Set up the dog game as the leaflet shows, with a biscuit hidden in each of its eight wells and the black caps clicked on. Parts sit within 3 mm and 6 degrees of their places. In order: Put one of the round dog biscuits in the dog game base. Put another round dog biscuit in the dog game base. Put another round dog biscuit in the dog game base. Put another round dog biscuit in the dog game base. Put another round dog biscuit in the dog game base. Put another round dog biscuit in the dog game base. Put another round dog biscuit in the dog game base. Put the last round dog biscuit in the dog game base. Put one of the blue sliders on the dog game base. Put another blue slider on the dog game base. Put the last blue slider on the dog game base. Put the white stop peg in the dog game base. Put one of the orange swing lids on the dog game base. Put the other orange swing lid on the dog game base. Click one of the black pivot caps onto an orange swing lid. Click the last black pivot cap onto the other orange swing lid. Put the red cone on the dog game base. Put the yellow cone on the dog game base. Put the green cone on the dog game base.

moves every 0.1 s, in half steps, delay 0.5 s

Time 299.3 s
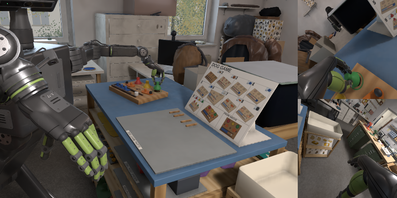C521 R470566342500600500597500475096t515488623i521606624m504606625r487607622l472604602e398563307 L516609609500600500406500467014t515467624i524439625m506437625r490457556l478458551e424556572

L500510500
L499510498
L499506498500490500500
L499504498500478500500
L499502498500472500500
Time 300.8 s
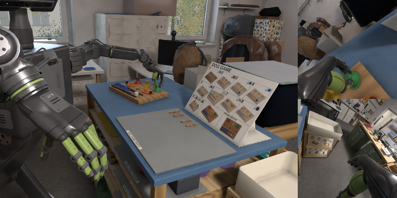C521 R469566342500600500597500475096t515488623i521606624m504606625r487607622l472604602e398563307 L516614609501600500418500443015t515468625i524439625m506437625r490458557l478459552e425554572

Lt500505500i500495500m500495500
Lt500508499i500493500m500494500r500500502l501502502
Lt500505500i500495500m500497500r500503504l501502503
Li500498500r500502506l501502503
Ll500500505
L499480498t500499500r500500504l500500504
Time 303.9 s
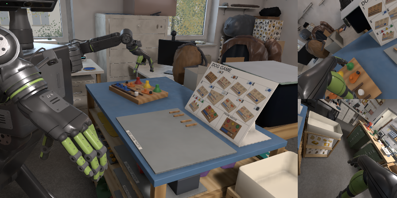C521 R469566342500600500597500475096t515488623i521606624m504606625r487607622l472604602e398562307 L494584583500600500418500443096t515512623i523394624m506394625r490460566l479461560e401557569

hold
hold
hold
hold
hold
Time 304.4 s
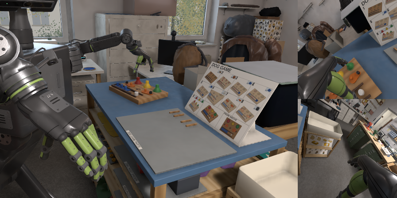C521 R469566342500600500597500475096t515488623i521606624m504606625r487607622l472604602e398562307 L494584583500600500418500443096t515512623i523394624m506394625r490460566l479461560e401557569

done
